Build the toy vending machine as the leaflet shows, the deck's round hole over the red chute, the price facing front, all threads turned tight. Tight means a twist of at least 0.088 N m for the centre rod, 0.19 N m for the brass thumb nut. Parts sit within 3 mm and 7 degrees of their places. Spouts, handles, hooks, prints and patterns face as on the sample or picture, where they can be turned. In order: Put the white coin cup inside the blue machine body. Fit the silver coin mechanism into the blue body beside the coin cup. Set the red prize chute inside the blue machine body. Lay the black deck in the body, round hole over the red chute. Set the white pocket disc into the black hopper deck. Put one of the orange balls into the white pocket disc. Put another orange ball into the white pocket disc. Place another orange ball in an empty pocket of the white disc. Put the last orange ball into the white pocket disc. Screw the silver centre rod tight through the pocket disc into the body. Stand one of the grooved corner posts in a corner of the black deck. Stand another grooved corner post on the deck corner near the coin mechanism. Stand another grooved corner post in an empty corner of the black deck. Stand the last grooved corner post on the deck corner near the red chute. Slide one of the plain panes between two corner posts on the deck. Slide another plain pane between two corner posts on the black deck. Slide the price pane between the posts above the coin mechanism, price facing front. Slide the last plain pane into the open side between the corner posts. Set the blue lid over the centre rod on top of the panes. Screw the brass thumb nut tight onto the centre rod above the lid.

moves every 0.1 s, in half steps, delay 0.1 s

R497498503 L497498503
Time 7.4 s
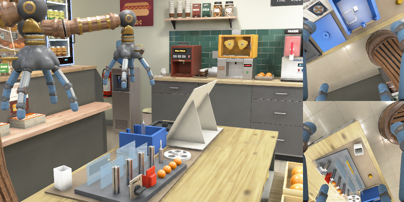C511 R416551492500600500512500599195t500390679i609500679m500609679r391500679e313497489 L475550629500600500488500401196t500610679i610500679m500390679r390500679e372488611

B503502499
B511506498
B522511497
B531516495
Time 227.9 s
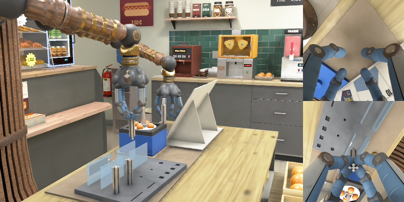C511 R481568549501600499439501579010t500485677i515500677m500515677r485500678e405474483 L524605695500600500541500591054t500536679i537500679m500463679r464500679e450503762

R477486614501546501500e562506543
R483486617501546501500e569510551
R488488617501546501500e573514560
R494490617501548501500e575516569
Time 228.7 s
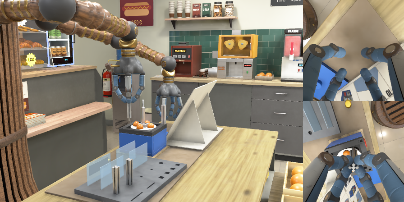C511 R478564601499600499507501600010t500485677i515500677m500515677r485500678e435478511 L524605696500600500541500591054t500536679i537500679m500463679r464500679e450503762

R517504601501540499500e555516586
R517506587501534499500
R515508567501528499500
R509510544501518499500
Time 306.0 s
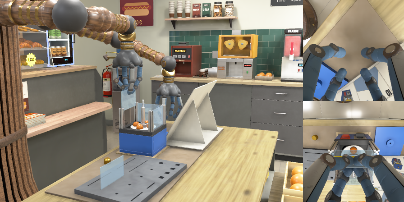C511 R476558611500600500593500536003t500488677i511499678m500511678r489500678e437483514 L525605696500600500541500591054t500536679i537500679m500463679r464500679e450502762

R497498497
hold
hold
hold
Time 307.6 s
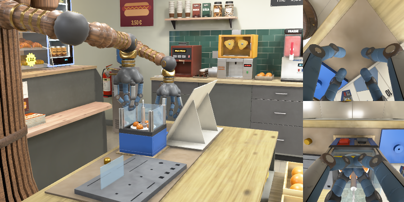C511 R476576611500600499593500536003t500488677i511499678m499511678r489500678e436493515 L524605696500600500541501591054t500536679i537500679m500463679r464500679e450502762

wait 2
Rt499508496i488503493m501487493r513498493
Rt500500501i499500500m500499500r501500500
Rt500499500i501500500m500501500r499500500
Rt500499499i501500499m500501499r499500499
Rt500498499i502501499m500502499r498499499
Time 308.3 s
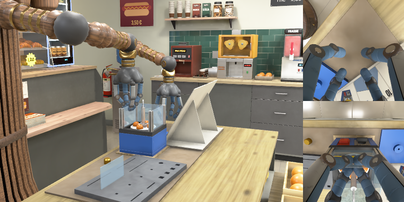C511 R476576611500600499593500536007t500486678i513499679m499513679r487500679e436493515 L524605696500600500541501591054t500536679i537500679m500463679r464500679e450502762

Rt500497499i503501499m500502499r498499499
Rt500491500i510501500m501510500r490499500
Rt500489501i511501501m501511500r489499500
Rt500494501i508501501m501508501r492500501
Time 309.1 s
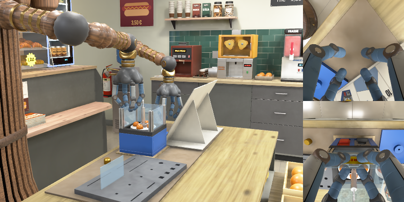C511 R476575611500600499593500536027t500477679i523500678m500523679r477500679e436492515 L524605696500600500541500591054t500536679i537500679m500463679r464500679e450502762

R496456482
R495456457500502500500
R491462428e464478449
R490478404500502500500e447478431
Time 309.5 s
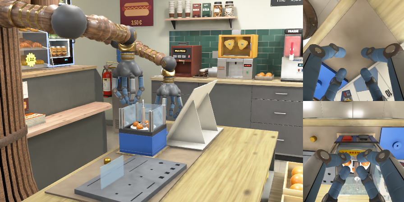C511 R475567604500600499594500535026t500478679i523500679m500523679r477500679e431487507 L524605696500600500541501591054t500536679i537500679m500463679r464500679e450502762

R489494388500504500500e435492427
R488508381e426502427
R488520381500502500500e423506432
R488528381500504500500e422510439
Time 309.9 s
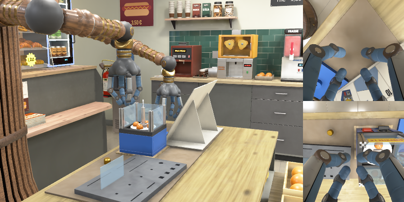C511 R473566579501600500594500533026t500478679i523500678m500523679r477500679e414486490 L524605695500600500541500591054t500536679i537500679m500463679r464500679e450502762

R489532382e422510445
R490534384499502501500e427508454
R489536385499504501500e431508461
R489536385e434508466
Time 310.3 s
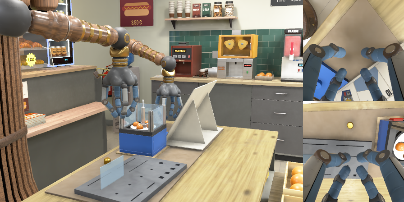C511 R471574553500600500595500531026t500478679i523500678m500523679r477500679e396487479 L524605695500600500541500591054t500536679i537500679m500463679r464500679e450502762

R489536385500502500500e437512472
R488538387500504500500e441510476
R489540388
R490542398499502499500
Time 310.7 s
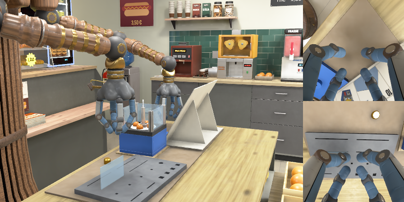C511 R469583528499600501596500529026t500478679i523500678m500523679r477500679e381490473 L524605695500600500541500591054t500536679i537500679m500463679r464500679e450502762

R491544414
R494544439499502499500e484518498
R496544465497502500500
R497540486
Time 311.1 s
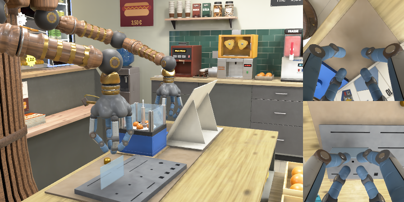C511 R468593510500600501596500527026t500478679i523500678m500523679r477500679e375494471 L524605695500600500541500591054t500536679i537500679m500463679r464500679e450502762

R497536497
R497532503
R499526501
R499516501
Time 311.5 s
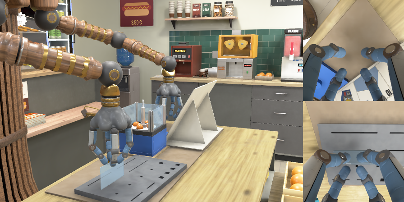C511 R468601509499600500596501527026t500478679i523500678m500523679r477500679e375499472 L524605695500600500541500591054t500536679i537500679m500463679r464500679e450502762

R497506503
hold
hold
hold
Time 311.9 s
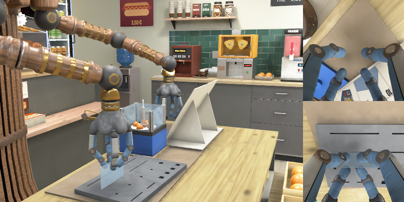C511 R467603509500600500596500527026t500478679i523500678m500523679r477500679e375500473 L524605695500600500541500591054t500536679i537500679m500463679r464500679e450502762

hold
hold
R499496504
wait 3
Rt500505500i496500500m500495500r504500500
hold
Rt500505500i496500500m500495500r505500500
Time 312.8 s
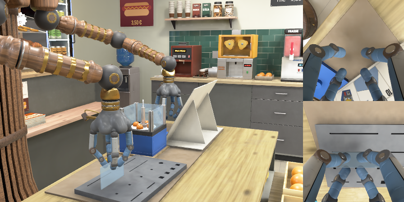C511 R468603510500600500596500527022t500480679i522500679m500521679r478500679e375499473 L524605695500600500541500591054t500536679i537500679m500463679r464500679e450502762

Rt500505500i495500500m500494500r505500500
Rt500505500m500495500r505500500
Rt500505500i495500500m500494500r505500500
Rt500506500i495500500m500494500r505500500
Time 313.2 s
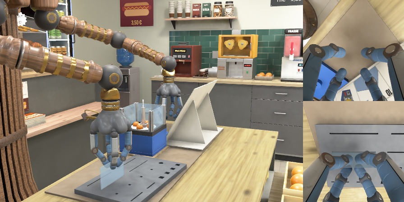C511 R468603510500600500596500527010t500486679i517500679m500515679r484500679e375499473 L524605695500600500541500591054t500536679i537500679m500463679r464500679e450502762

Rt500501499i495500500m500499499r506500500
R499500501t500500499i495500500r500500499
Rt500502498i498500499m500497498r503500498
Rt500511496i490500494m500486494r512500494
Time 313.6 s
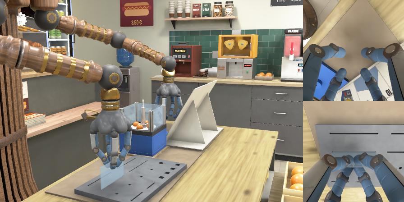C511 R468603510500600500596500527009t500486679i513500680m500515679r485500680e375499473 L524605695500600500541500591054t500536679i537500679m500463679r464500679e450502762

Rt500517491i481501487m501477487r522500487
Rt500521488i474500482m501471481r528500482
Rr527499482
R499490501
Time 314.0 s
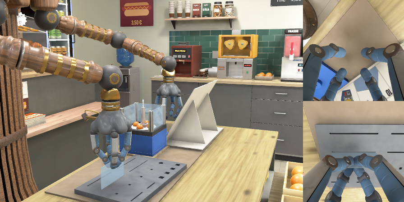C511 R468603510500600500596500527003t500490679i511500678m499512679r488501679e375500473 L524605695500600500541500591054t500536679i537500679m500463679r464500679e450502762

R499478501i476500484
R499462501e504476496
R497446503e506466494
R500436508500496500500e507468496
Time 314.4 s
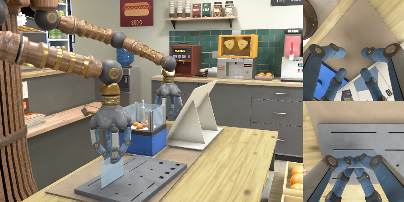C511 R468595510500600500596500527003t500490679i511500678m499512679r488501679e375494471 L524605695500600500541500591054t500536679i537500679m500463679r464500679e450502762

R501434521500488500500e516466499
R506436541500474500500e532464505
R513436568499460501500e549464511
R516438588499450501500e561464516
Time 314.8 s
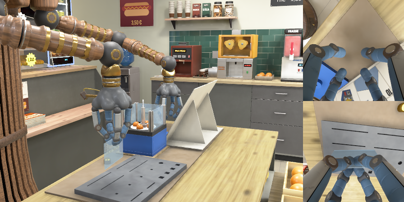C511 R469581519500600499589500545003t500490679i511500678m499512679r488501679e380486472 L524605695500600500541500591054t500536679i537500679m500463679r464500679e450502762

R517442601499442501500e575464525
R518446605497438500500r526497483e576468529
R520448606497436500500e579474535
R518448605499436501500e580474539
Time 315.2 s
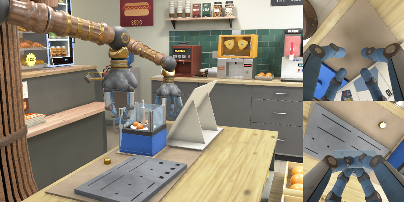C511 R474569541501600497559502581003t500490679i511500678m499512679r488501679e395478477 L525605695500600500541500591054t500536679i537500679m500463679r464500679e450502762

R517450606499438501500e583472545
R520450606499438499500e580474548
R518450608499436499500e576474552
R517454604499438499500e573478555
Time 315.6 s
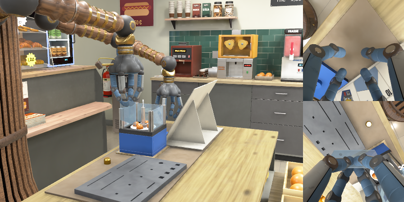C511 R479558565503600496513504599003t500490679i511500678m499512679r488501679e412471488 L525605695500600500541500591054t500536679i537500679m500463679r464500679e450502762

R516458596499442499500e568482559
R516464585500448497500e559486555
R510476571501458499500e545494543
R506488550501470499500
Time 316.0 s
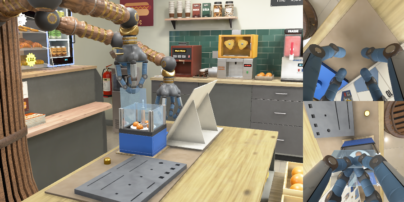C511 R483550584505600496474505596003t500490679i511500678m499512679r488501679e424467499 L525605696500600500541500591054t500536679i537500679m500463679r464500679e450502762

R502504528500482500500
R500506511501492499500
Rm501473482r526496482
hold
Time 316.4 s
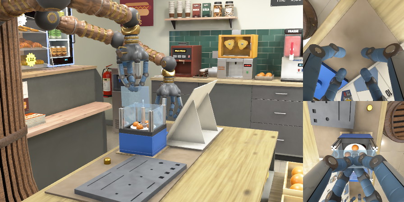C511 R484551588506600497465505594003t500490679i511500678m499512679r488501679e427468501 L524605696500600500541500591054t500536679i537500679m500463679r464500679e450502762

hold
R497498500500500500500
R500502500
R501506499
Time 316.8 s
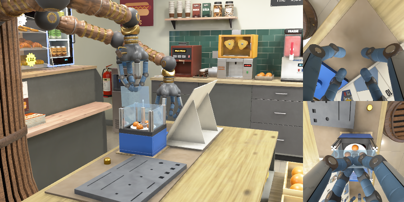C511 R484552589506600497465505594002t500490679i511500678m499512679r488501679e427468501 L524605696500600500541500591054t500536679i537500679m500463679r464500679e450502762

R500510497
R499510499
R496508499
R494502500
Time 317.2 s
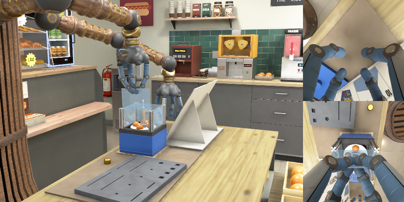C511 R484554588506600497465505594002t500490679i511500678m499512679r488501679e427470501 L524605696500600500541500591054t500536679i537500679m500463679r464500679e450502762

R494502500
R494508500
R500514497501500501500
R506516494504502507500
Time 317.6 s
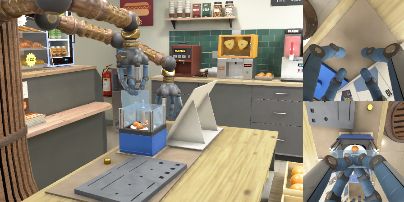C511 R484556588505600497465504594002t500490679i511500678m499512679r488501679e427471501 L524605696500600500541500591054t500536679i537500679m500463679r464500679e450502762

R504512493506502509500i476501483r526495482
R501506496
hold
hold
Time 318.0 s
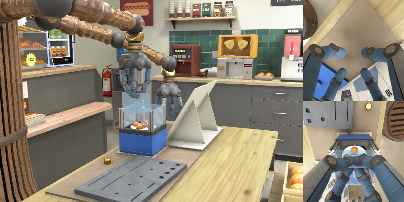C511 R485558588501600500466500594002t500490679i511500678m499512679r488500679e427474501 L525605695500600500541500591054t500536679i537500679m500463679r464500679e450502762

hold
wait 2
R497498497
hold
R497498497
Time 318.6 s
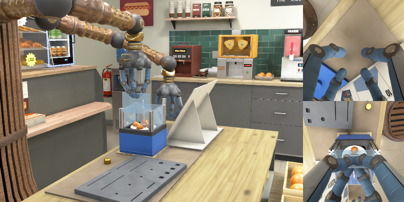C511 R485558588501600500466501594002t500490679i511500678m499512679r488500679e427473501 L524605696500600500541500591054t500536679i537500679m500463679r464500679e450502762

hold
hold
R496510499
R496520499
R497532500e504516504
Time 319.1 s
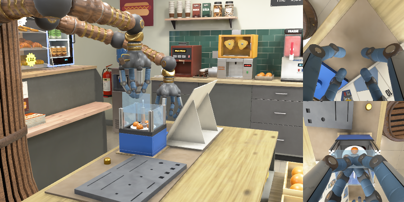C511 R485560587501600500466501594002t500490679i511500678m499512679r488500679e427475501 L524605696500600500541500591054t500536679i537500679m500463679r464500679e450502762

R497542500e506520506
R499548499e504528507
R499546499t499519488i476502484m502473483r526494482e506532509
R497540500e506526509
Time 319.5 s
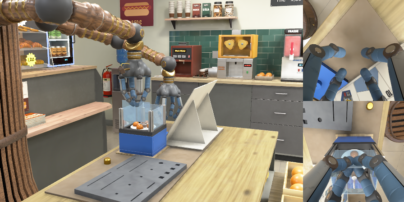C511 R485569588501600500466501594002t500489679i511500678m499512679r488500679e428479502 L525604696500600500541500591054t500536679i537500679m500463679r464500679e450502762

R494536500e504528507
R497520497e503516506
R497512497e501508501
R496506499
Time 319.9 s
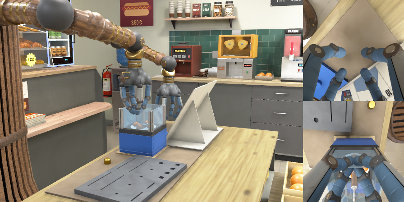C511 R485576587501600500466501594002t500489679i511500678m499511679r488500679e428483502 L524605696500600500541500591054t500536679i537500679m500463679r464500679e450502762

hold
hold
hold
R499498499
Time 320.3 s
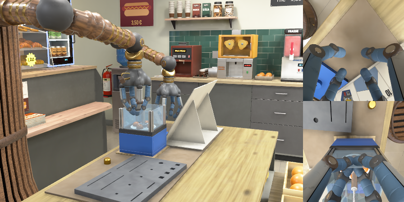C511 R485576588502600500466501594002t500489679i511500678m499511679r488500679e428483502 L524605696500600500541500591054t500536679i537500679m500463679r464500679e450502762

hold
hold
hold
R496500499t499516490i480502487m502477486r522496486 L490502487
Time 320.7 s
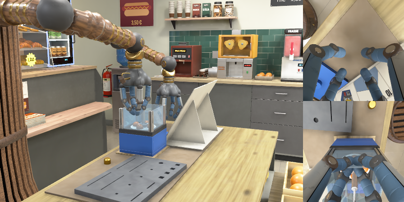C511 R485576588501600500466501594002t500489679i511500678m499511679r488500679e428483502 L524605696500600500541500591054t500536679i537500679m500463679r464500679e450502762

Rt500507496i491501495m501490495r510497495 L485506473
Rt500499500i501500500m500501500r499500500 L477508453
Rt500499500i501500500 L467508434
Rt500499499i502500499m500502499r499500499 L457508413e523512461
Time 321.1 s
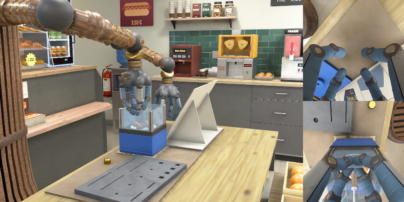C511 R485576588501600500466501594005t500488680i513499679m499513680r486500679e428483502 L521607688500600500541500591054t500536679i537500679m500463679r464500679e451505759

Rt500498499i502501499m501502499r498499499 L452508399e528512451
Rt500495500i504501500m501505500r496499500 L449508396e528518445
R499498499t500489500i512501501m501511500r489499500 L451510400e526520444
R497486500t500484500i516500501m501516500r483499500 L457510416e522520448
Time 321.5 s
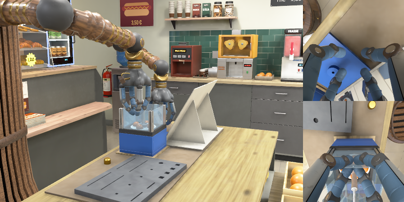C511 R485576587501600500466501594012t500484679i515500678m499516679r484500679e428483502 L510609666500600500541500591054t500536679i537500679m500463679r464500679e457508749

R497474500r487500500 L466510436e516518456
R494464500500498500500t500493500i507500500m500508500r493500500 L475512457e510514468
R490458496500496500500m500503500 L485512476
R473464484500488500500i501500500 L493506490
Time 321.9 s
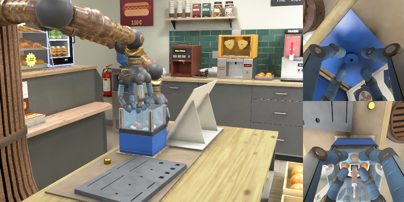C511 R484570587501600500465501594040t500470679i529500678m500530679r470500679e427479501 L504612653500600500541500591054t500536679i537500679m500463679r464500679e459510742

R454476470500480500500
R437498455500470500500
R424520445500464503500e444502451
R416536439500460503500e437506450
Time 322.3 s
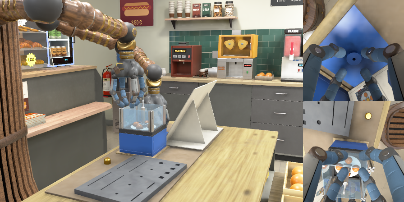C511 R473568579502600500448501586041t500470679i530500678m500530679r470500678e416477491 L504612653500600500541500591054t500536679i537500679m500463679r464500679e459510742

R415546438500458500500e429508447
R416554439499460501500 L497500500
R417554441499460501500
R419560445500460503500
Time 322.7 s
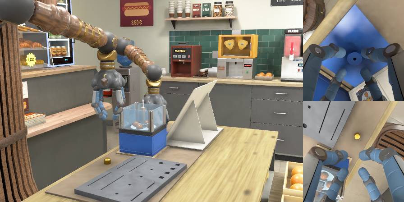C511 R455578565501600500424501565041t500470679i530500678m500530679r470500678e399479479 L504612652500600500541500591054t500536679i537500679m500463679r464500679e459512742

R422564448500464503500e437512469
R431568452499468501500
R443572461499474501500
R461566474499482501500
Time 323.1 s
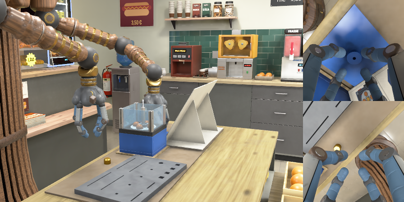C511 R439594554500600500409500542041t500470679i530500678m500530679r470500678e385483473 L504612652500600500541500591054t500536679i537500679m500463679r464500679e459511742

R478554486499488499500
R487540496
R494526500
R497512500
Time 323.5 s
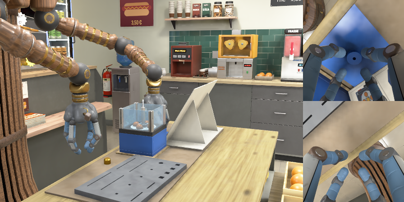C511 R434605551500600500406500535041t500470679i530500678m500530679r470500678e383488473 L504612652500600500541500591054t500536679i537500679m500463679r464500679e459511742

R497502500500500500500
hold
hold
hold
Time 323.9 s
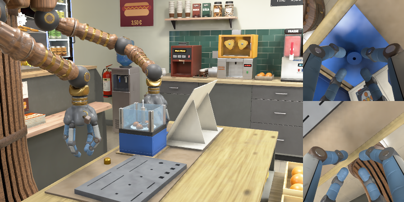C511 R434606551500600500406500535041t500470679i530500678m500530679r470500678e383489473 L504612652500600500541500591054t500536679i537500679m500463679r464500679e459511742

hold
R499498504
R500498506 L499500504
hold
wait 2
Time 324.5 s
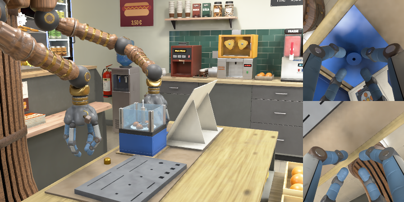C511 R435606551500600500406500535041t500470679i530500678m500530679r470500678e383489473 L504613653500600500541500591054t500536679i537500679m500463679r464500679e459511742

L499508501
L499518501
L499520501
L499516501
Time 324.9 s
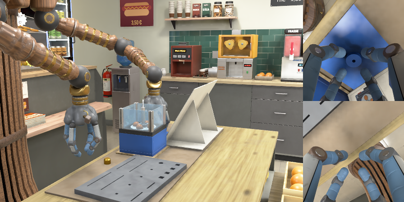C511 R435606551500600500406500535041t500470679i530500678m500530679r470500678e383489473 L504616653499600500541500591054t500536679i537500679m500463679r464500679e459513741

R497498503 L499508501
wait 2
Lt500501500
Lt500498500i497500500m500502500r502500500
Lt500492500i492500500m500508500r508500500
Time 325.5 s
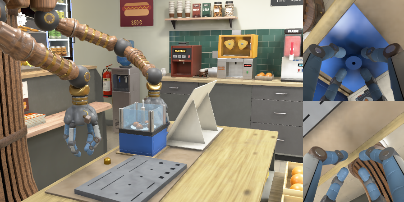C511 R434606551500600500406500535041t500470679i530500678m500530679r470500678e384489473 L504617653500600500541500591054t500536679i537500679m500463679r464500679e458514741

Lt500488500i488500500m500511500r512500500
Lt500489500i489500500m500512500r512500500
Lt500496498i493500497m500507497r507500497
Lt500490494i484500491m500515491r515500491
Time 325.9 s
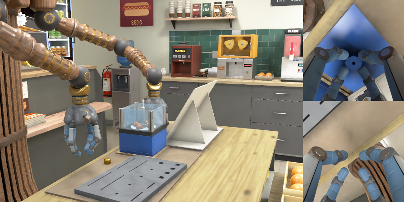C511 R434606551500600500406500535041t500470679i530500678m500530679r470500678e384489473 L504617653500600500541500591034t500526679i527500680m500473679r473500680e458513741

Lt500483490i475500485m500524485r525500485
L499486501t500482490i474500485m500525486r526500485
L499470501
L499450501t500484491
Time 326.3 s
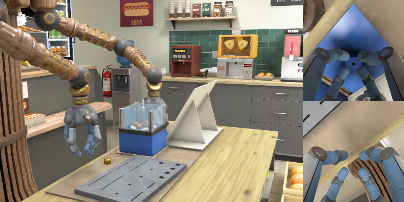C511 R435606551500600500406500535041t500470679i530500678m500530679r470500678e383489473 L504615653500600500541500591031t500525677i525500678m500474677r475500677e459512742

L497434503e510464507
L497414503e511452511
L499400501e510450513
L499390501e511446509
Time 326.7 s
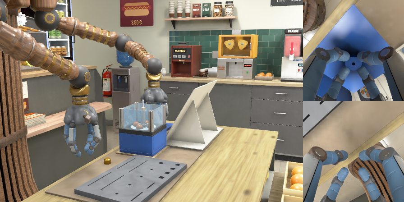C511 R435606551500600500406500535041t500470679i530500678m500530679r470500678e383489473 L504599653500600500541500591031t500525677i525500678m500474677r475500677e460503745

L497386500e511442506
L496388493e513442499
L493394482e516446488
L488404462e520456472
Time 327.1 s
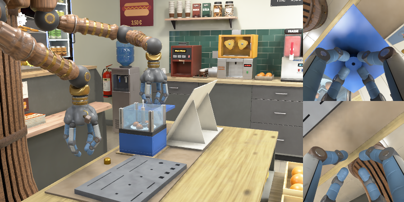C511 R435606551500600500406500535041t500470679i530500678m500530679r470500678e383489473 L504575652500600500541500591031t500525677i525500678m500474677r475500677e462490746

L484416440e528460451
L479432420e532468433
L475448405e532478421
L470464398500502500500e531488411
